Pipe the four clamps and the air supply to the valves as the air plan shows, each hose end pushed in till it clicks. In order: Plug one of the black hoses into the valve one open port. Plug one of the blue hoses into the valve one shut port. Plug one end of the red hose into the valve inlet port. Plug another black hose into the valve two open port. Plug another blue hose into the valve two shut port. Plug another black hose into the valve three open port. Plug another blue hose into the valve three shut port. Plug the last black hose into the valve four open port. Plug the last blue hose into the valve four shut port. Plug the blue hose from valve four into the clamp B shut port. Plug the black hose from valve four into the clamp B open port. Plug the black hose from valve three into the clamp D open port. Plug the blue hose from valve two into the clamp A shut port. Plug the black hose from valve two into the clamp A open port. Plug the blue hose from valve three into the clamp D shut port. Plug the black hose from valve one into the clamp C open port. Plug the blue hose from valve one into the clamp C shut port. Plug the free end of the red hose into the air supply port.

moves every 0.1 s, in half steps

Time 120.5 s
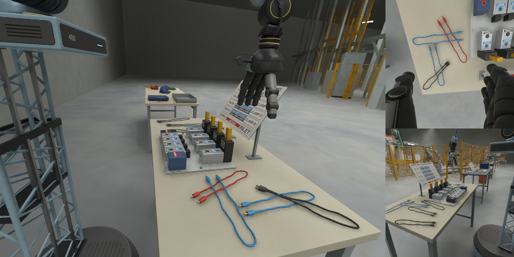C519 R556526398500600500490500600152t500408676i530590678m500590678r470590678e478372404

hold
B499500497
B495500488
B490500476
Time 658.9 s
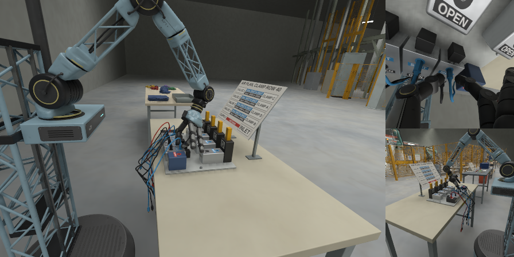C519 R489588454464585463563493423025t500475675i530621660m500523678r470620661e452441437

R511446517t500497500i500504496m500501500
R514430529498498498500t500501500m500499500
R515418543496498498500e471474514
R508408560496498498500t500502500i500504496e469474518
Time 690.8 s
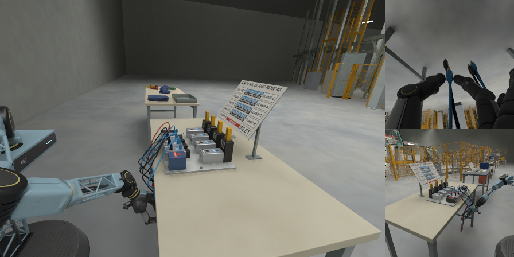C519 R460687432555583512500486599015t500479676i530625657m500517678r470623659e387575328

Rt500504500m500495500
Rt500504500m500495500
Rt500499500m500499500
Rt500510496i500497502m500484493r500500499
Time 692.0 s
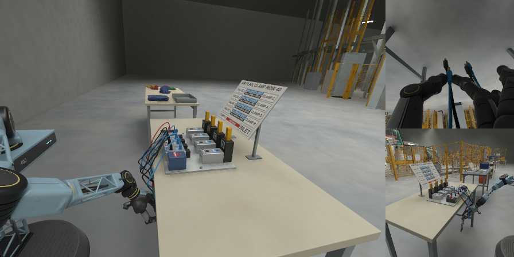C519 R460687432555583512500486599006t500484675i530606670m500513677r470610669e387575328

Ri500493504
Ri500494504
Ri500495503
Ri500494503
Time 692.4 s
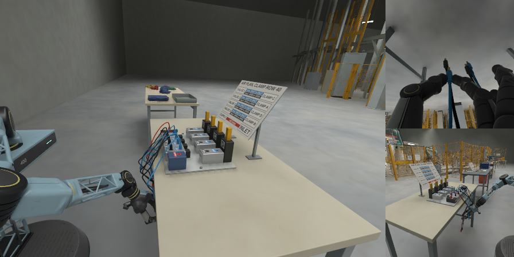C519 R460687432555583512500486599006t500484675i530599674m500513677r470608670e387575328

hold
hold
R492496497
R479494491
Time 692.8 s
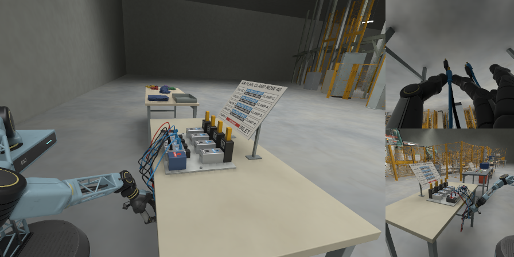C519 R459687431555583512500486599006t500484675i530595676m500513677r470608670e387574328

R465488482
R450484477e466492466
R436478472e457488461
R432474468500500504500e453480459
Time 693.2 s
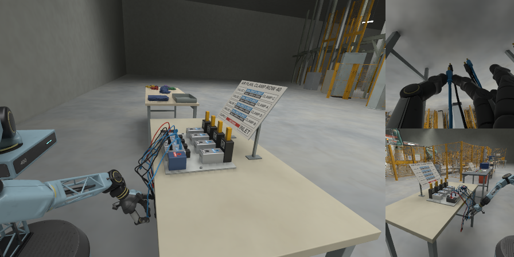C519 R449683427555583512500486599006t500484675i530595676m500513677r470608670e380572321

R440466472497498516500e472452476
R452462475494496528500
R460454475492494535500e513370515
R464438474494492532500e505362520
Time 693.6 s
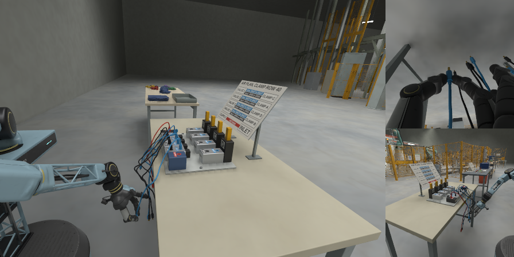C519 R437674420538592510499490599006t500484675i530595676m500513677r470608670e377555319

R468428474494490530500e495364520
R468418472496488526500e477366516
R468402468497486518500e454368509
R468390466499484512500e436374502
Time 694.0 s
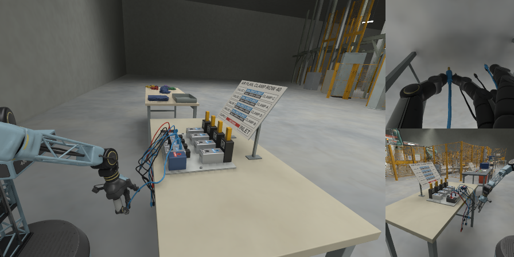C519 R429655413523597510491492599006t500484675i530595676m500513677r470608670e371527321

R468384472496484506500e426380503
R475380480492486499500e427388511
R482378493490486493500e433392522
R495378508485486489500e448394539
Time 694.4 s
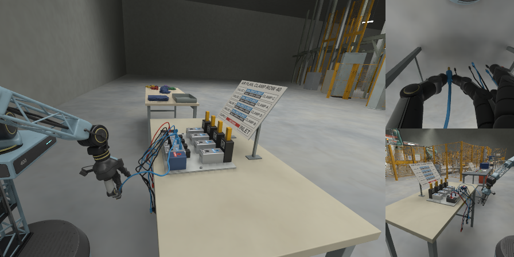C519 R424629409525597506480499598006t500484675i530595676m500513677r470608670e355503323

R508380524481488485500e466398556
R518380537481488487500e478404568
R525376544480488493500e487414571
R525380544484488501500e492438559
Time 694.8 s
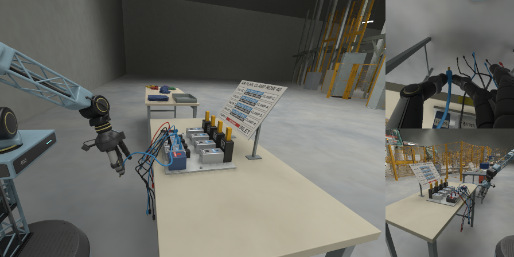C519 R427604417532595495471515595006t500484675i530595676m500513677r470608670e349482336

R523394541493488510500e494470528
R520414531503486514500e498502496
R517440521515486511500e494532464
R511462513519490509500
